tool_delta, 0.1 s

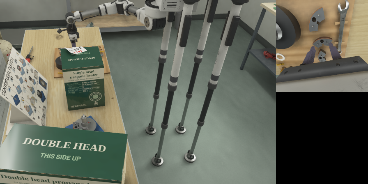R -404 971 1632, 1 100 -1, -36 1 93, 46. Base. Camera 1035, 4 64 77, 100 -6 0

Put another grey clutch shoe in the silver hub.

R502501503 B500500500
